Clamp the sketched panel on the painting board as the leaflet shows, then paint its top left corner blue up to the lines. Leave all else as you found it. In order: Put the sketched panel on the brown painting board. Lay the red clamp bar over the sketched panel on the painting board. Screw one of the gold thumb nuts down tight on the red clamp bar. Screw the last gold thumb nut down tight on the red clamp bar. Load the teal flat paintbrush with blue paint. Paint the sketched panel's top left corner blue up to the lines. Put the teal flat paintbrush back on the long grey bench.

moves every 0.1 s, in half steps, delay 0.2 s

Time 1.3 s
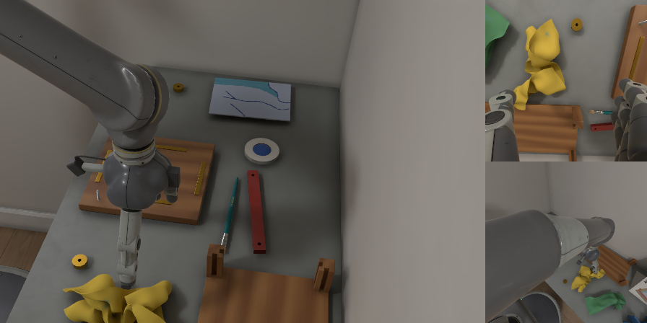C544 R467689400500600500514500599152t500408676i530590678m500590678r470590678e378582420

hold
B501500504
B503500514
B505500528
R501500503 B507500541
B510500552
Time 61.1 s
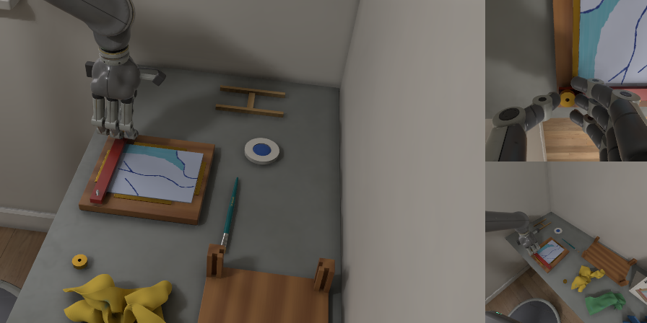C544 R445712494500600500460500408021t500479675i530516676m500523678r470518676e362593473

R499500497500616500500t500505499
R499500497499614502500
R499500497499614502500i500501500m500492498r500501501
R499500497500592500500t500505498m500493498
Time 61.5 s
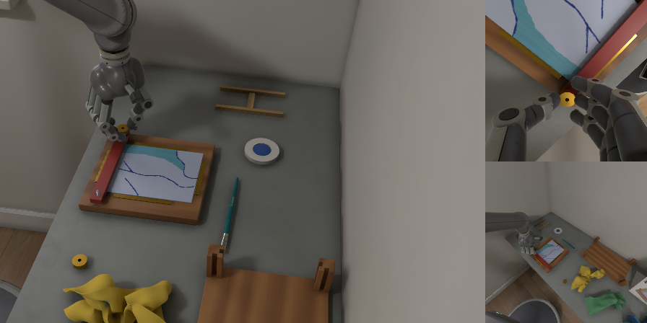C544 R445712493500600500404500473021t500478676i530516677m500523679r470518676e357599483

R499500497500546500500t500504499
R500500500500512500500t500503499i500501500m500494498r500501500
R500500500t500503499i500501500
Rt500502499
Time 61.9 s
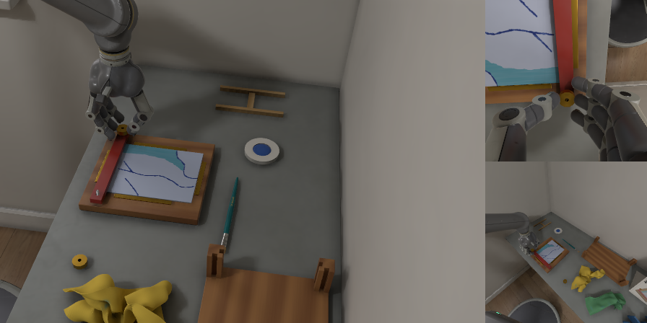C544 R445712493500600500403500525022t500478676i530517677m500523679r470520677e355603489

Rt500501499m500497499
Rt500501500m500499500
Rt500499500i500501500m500502500r500501500
Rt500498500i500503500m500503500r500503500
Rt500496500i500504500m500504500r500504500
Rt500492500i500509501m500506500r500508501
Rt500492500i500509501
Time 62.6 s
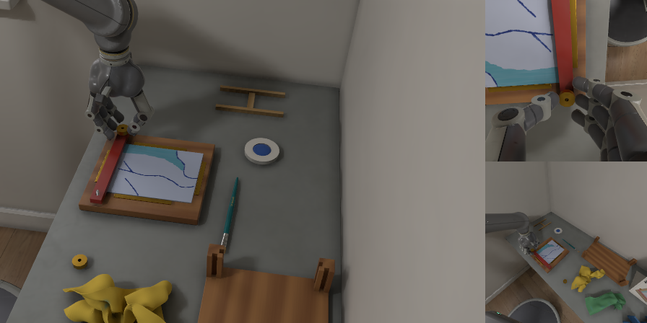C544 R445712493500600500403500525025t500477676i530518677m500525679r470521677e355603489

Rm500503499
Ri500504500r500503500
Ri500502500m500500499
R500500500500478500500
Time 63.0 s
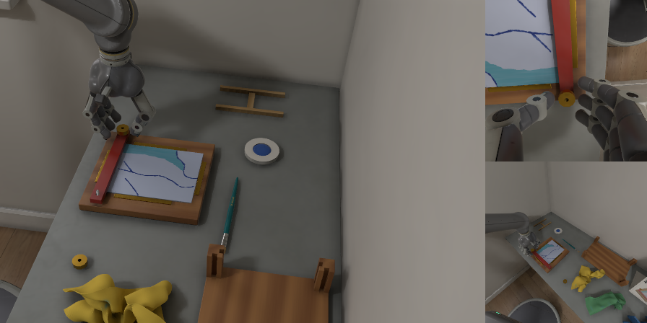C544 R445712493500600500403500525038t500469676i530528678m500530679r470528678e355603489

R500500500500432500500i500501500
R500500500500396500500
R502500501500386500500
R501498503500386500500
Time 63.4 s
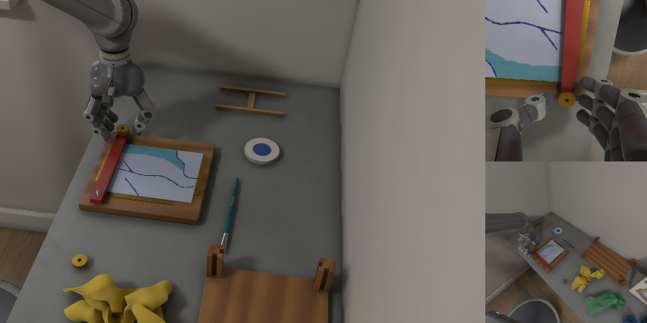C544 R445712493500600500400500491039t500468676i530529678m500530678r470530678e357599483

R498498503500384500500
R499498502500386500500
R499500502500388500500
R497500501500390500500
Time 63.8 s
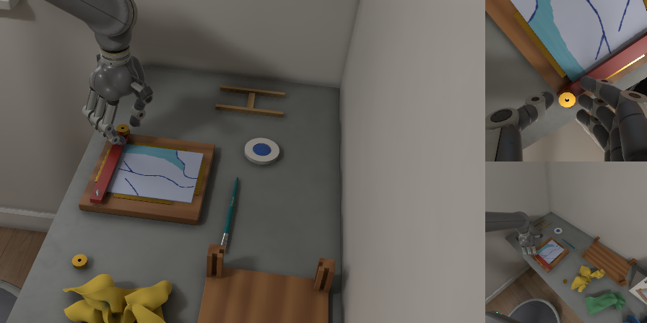C544 R445712493500600499444499417039t500468676i530530678m500530678r470530678e362594474

R498500499500392500500
R498500499502392501500
R498500499502392501500
R497498498500390500500
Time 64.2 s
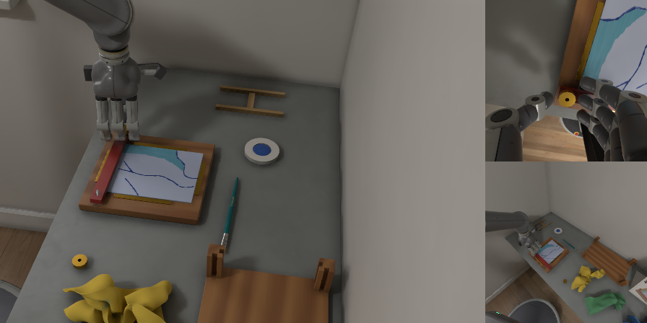C544 R445712494500600499525499403039t500468676i530530678m500530678r470530678e365591466

R497498498500392500500
R498500499500396500500
R499502497500396500500
R498500499502396501500
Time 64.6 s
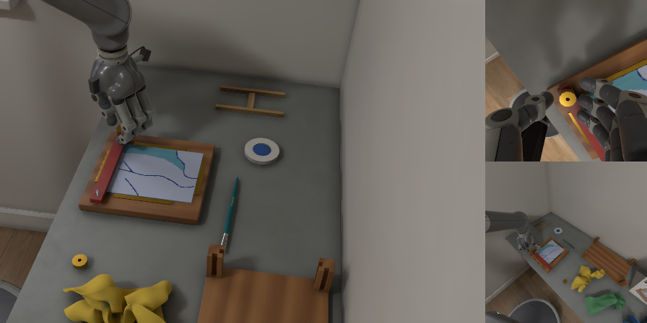C544 R444712493501600500589499454039t500468676i530530678m500530678r470530678e368589460

R499498497502396501500
R501498498500396500500
R501500498500396500500
R501500498500396500500
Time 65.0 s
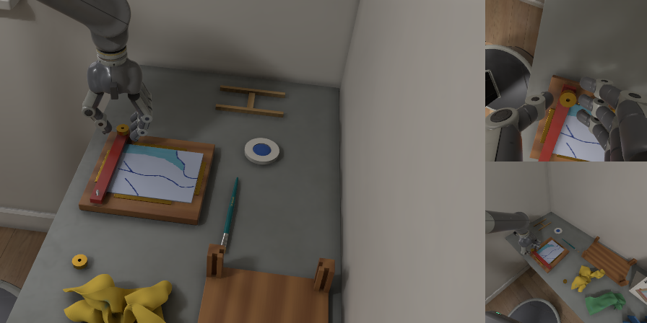C544 R444712493500600501598500522039t500468676i530530678m500530678r470530678e370589456

R502500497500396500500
R501500498500396500500e509500491
R501500498500396500500
R501500498498396499500
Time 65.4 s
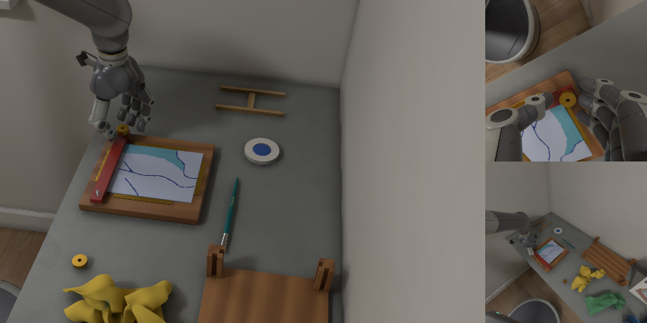C544 R444712493500600501543499590039t500468676i530530678m500530678r470530678e373588451

R503500499500396500500
R502500501500394500500
R503500499500396500500
R502500501500396500500
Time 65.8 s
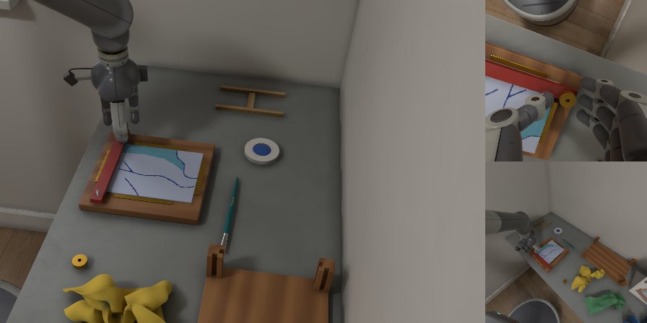C544 R444712493500600500465499594039t500468676i530530678m500530678r470530678e375589448

R502500501500396500500
R502500501500396500500
R502500501500396500500
R502500501500412500500
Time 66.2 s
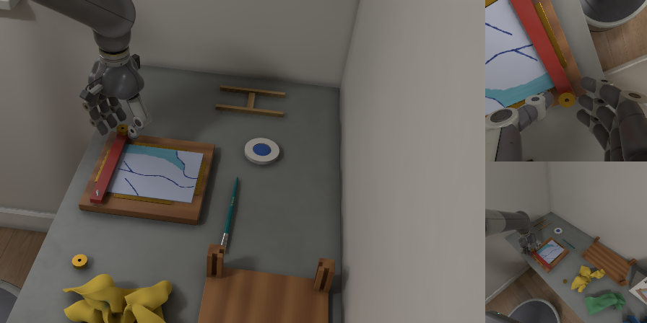C544 R445712493500600500408500540039t500468676i530530678m500530678r470530678e378589444

R500500500500452500500
hold
hold
R500500500
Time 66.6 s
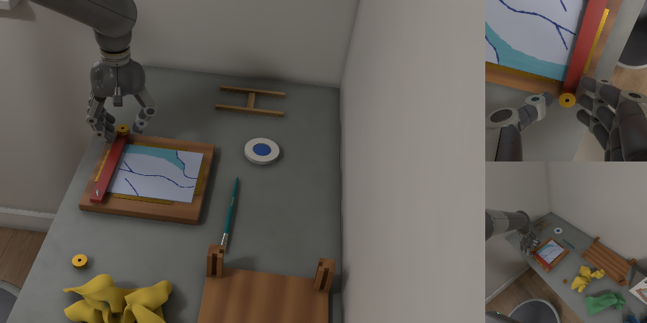C544 R445712493500600500401500489039t500468676i530530678m500530678r470530678e380590442

Rt500507500i500493500m500493500r500494500
Rt500512500i500488500m500488500r500488500
Rt500512500i500488500m500488500
Rt500503499i500499500m500499500r500499500
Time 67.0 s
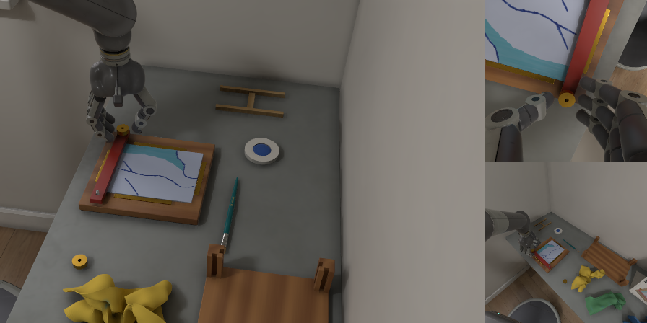C544 R445712493500600500401500490030t500472676i530525678m500525678r470525678e380590442

Rt500504498i500501499m500498498r500501499
Rt500508495i500500498m500495497r500500498
R500500500500516500500t500511495i500497498m500494497r500497498
R498500499500558500500t500512496i500494499m500491498r500495499
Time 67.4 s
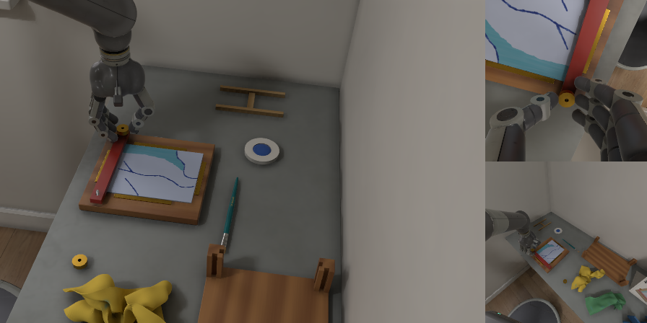C544 R445712493500600500401500490024t500477675i530521677m500524678r470521677e380590442

R497498501500592500500t500510497
R496498500500604500500
R496500500500606500500m500489497r500498500
R496500503500606500500t500510497r500498500
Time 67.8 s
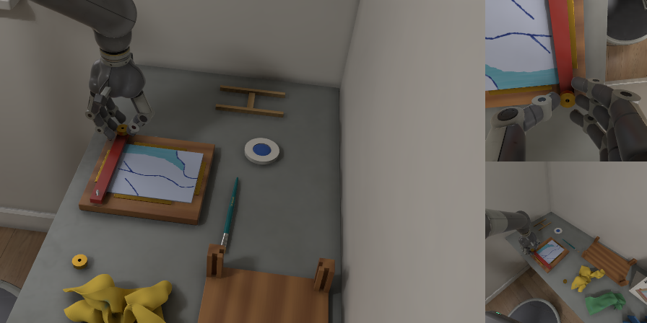C544 R445712493500600500407500538022t500479674i530516676m500524678r470517676e379589444

R496500503500604500500i500499500m500488497e485498524
R496500503500604500500
R498500503500604500500r500499500
R499500502500604500500t500511497i500499500
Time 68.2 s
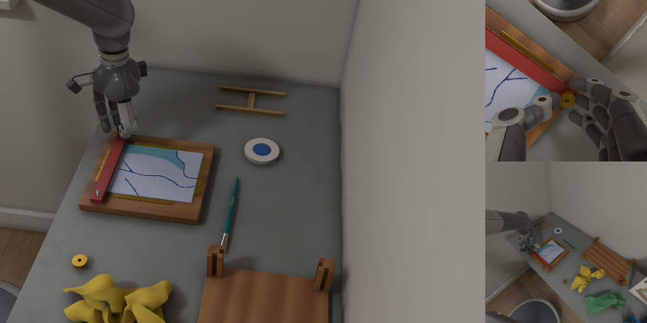C544 R444712493500600500473500596022t500479675i530515676m500524679r470515676e375588449

R498500503500606500500r500499500
R498500503500606500500i500499500m500487496
R501500503500604500500
R501502503500604500500i500498500m500486496r500499500
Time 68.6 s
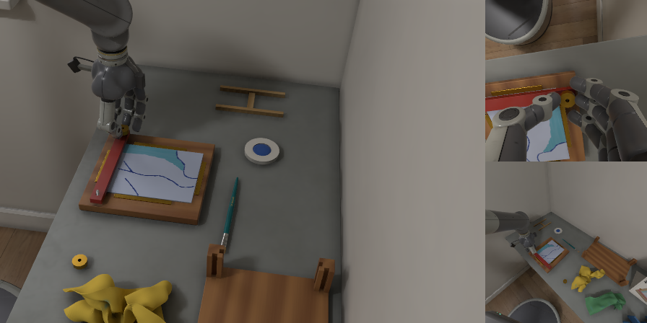C544 R444712493500600500551500586021t500480675i530514676m500524679r470514676e372588452

R501502503500604500500
R501500503500606500500
R502500501500606500500
R502500501501604498500
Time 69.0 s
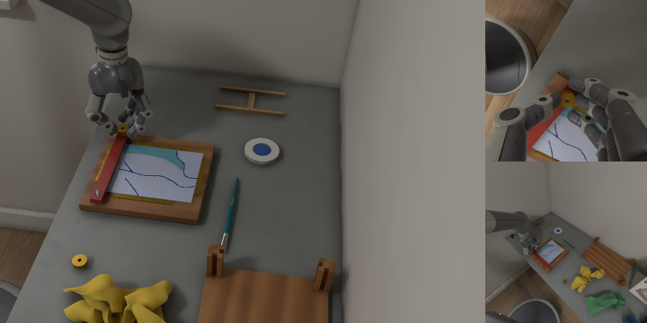C544 R444712494500600500597500523021t500480675i530512676m500525679r470514676e370589457

R502502501501604498500e485506526
R503502499500604500500t500509497
R503500499500606500500
R503500499500608500500t500508497i500501500
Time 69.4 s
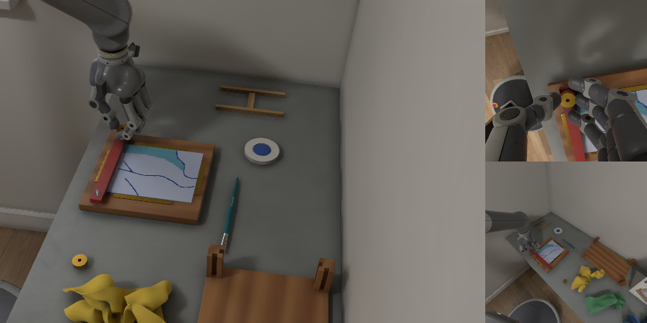C544 R444712494500600500584500446021t500480675i530512676m500525679r470514676e367590462

R501502498500608500500
R501502498498610499500
R501500498497610501500
R501502498500610500500
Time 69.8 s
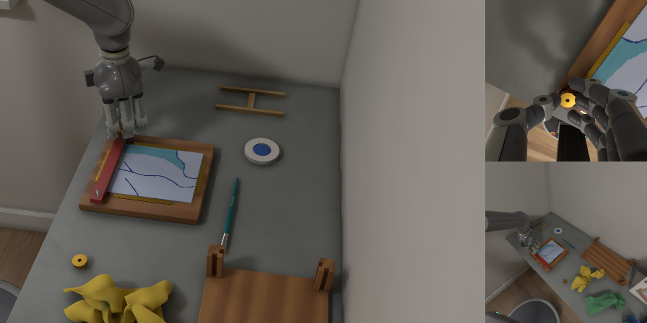C544 R445712494500600500527500404021t500480675i530513676m500524679r470514676e365591466

R499502497500610500500
R499500497500612500500
R499502497500614500500e478522547
R497502498500614500500
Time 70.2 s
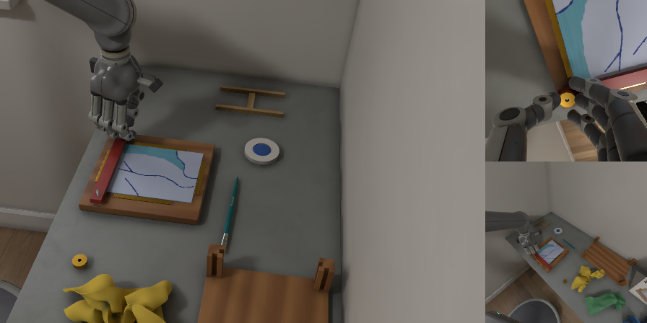C544 R445712493500600500436500423021t500480675i530513676m500524679r470514676e361594475

R498502499499616502500
R498502499499616502500
R497502501500600500500
R497500501500556500500
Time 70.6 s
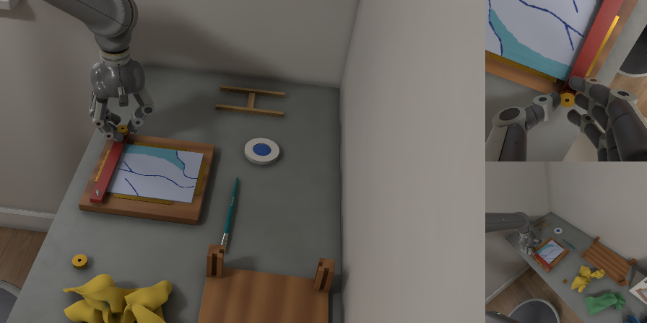C544 R445712493500600500400500490021t500480675i530513676m500524679r470514676e357599483

hold
hold
hold
Rt500506498m500491497
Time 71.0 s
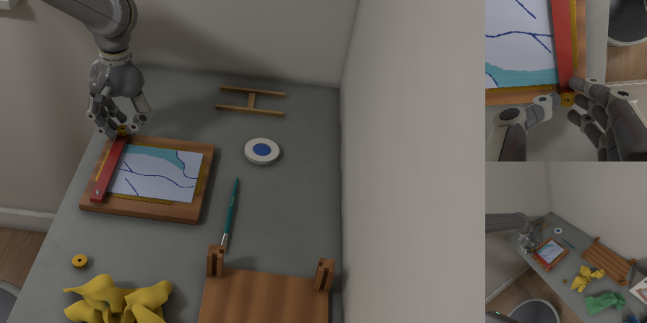C544 R445712493500600500403500526021t500480675i530513676m500524679r470514676e354603489

Rt500501500m500498500
Rt500499500i500501500m500501500r500501500
Rt500498500i500503500m500502500r500503500
Rt500497499i500504500m500504499r500504500
Rt500495500i500508501m500505500r500508501
Rt500489500i500513501m500506499r500512501
Rt500489500i500512501m500503499r500511501
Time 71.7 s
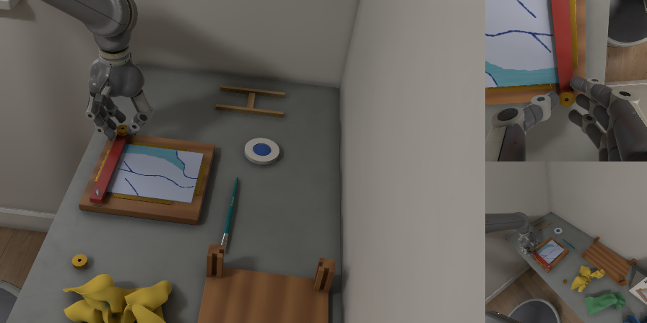C544 R445712493500600500403500525027t500476675i530516676m500526679r470516676e354603489

Rt500494500i500509501r500508501
hold
Rt500501500r500502501
hold
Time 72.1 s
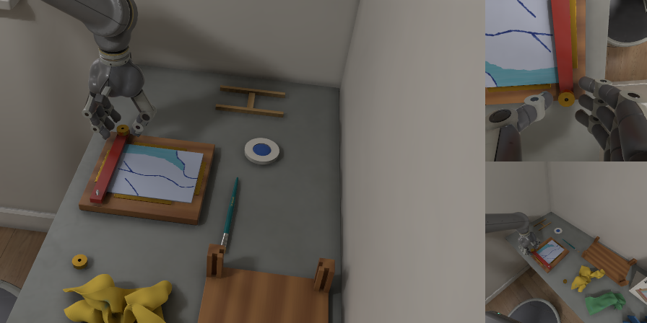C544 R445712493500600500403500525040t500467676i530529678m500530678r470529678e355603489

Ri500501500r500501500
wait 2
R501480498t500499500i500501500r500501500e492504507
R500462496500496500500e483504511
R496462477500470500500e482502508
R495472456500438500500e489490491
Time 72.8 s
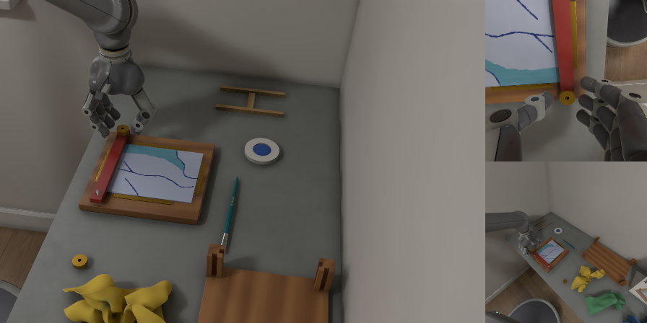C544 R445708492500600500403500524040t500467676i530530678m500530678r470530678e353603490

R493486439500418500500
R492494427500406500500
R490498423499402502500
R491500426497402501500
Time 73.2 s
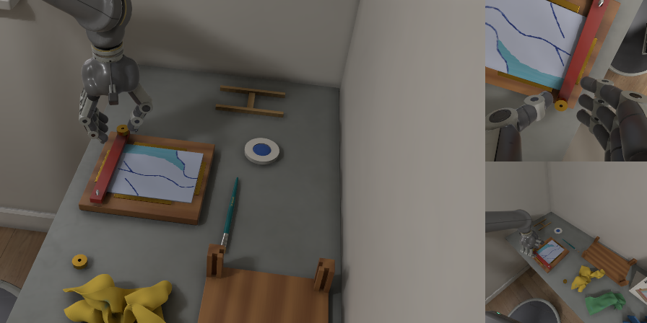C544 R443704482500600500403500476040t500467676i530530678m500530678r470530678e351600486

R490500428498402499500
R491498426500402500500
R491498426500402500500
R491500429500402500500
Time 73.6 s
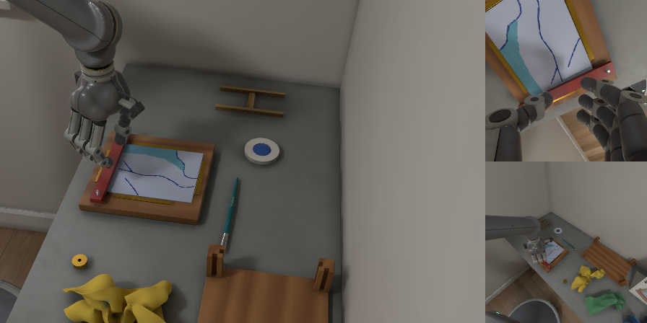C544 R441704463500600500455500411040t500467676i530530678m500530678r470530678e355586463

R490500431500406500500
R492500432500410500500
R491500433498412499500
R492500436498414499500
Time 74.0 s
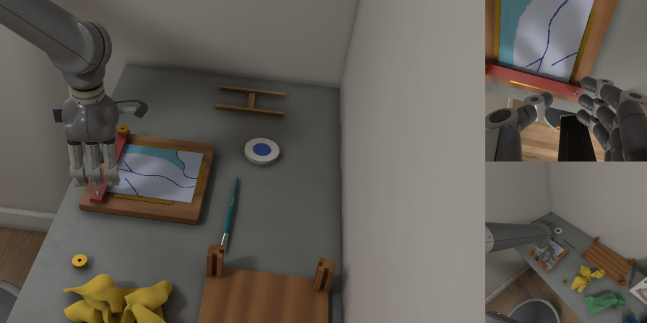C544 R439704450500600501517501401040t500467676i530530678m500530678r470530678e356583451

R492498436499416502500
R493500439499418502500
R493500439500418500500
R493500439500418500500
